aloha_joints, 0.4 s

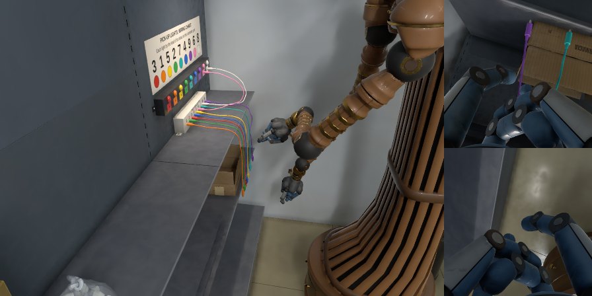R joints 90 29 -135 63 11 -32 -108, 442 -325 381, 30 -2 -95, -82 50 -27, 0, tips 0 28 136, 20 1 179, 0 -25 92, -20 0 178. L joints -9 38 -85 84 -15 -84 63, 583 -288 803, 78 -10 -62, -50 48 -72, 0, tips 0 -29 135, 17 0 179, 0 27 88, -17 0 179. Torso joints 397. Base. Camera 379 1309 1641, 23 -85 -48, -97 -23 -5
[-0.162, 0.657, -1.481, 1.466, -0.256, -1.468, 1.105, 0.00, 0.000, -0.029, 0.135, 0.017, 0.000, 0.179, 0.000, 0.027, 0.088, -0.017, 0.000, 0.179, 1.565, 0.498, -2.355, 1.095, 0.186, -0.550, -1.878, 0.00, 0.000, 0.028, 0.136, 0.020, 0.001, 0.179, 0.000, -0.025, 0.092, -0.020, 0.000, 0.178, 0.397, 0.000, 0.000, 0.000]

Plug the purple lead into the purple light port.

[-0.169, 0.575, -1.432, 1.372, -0.338, -1.340, 1.385, 0.00, 0.000, -0.034, 0.121, 0.017, 0.000, 0.179, 0.000, 0.026, 0.101, -0.018, 0.000, 0.178, 1.564, 0.498, -2.355, 1.096, 0.186, -0.550, -1.879, 0.00, 0.000, 0.035, 0.122, 0.020, 0.000, 0.179, 0.000, -0.023, 0.104, -0.020, 0.000, 0.178, 0.397, 0.000, 0.000, 0.000]
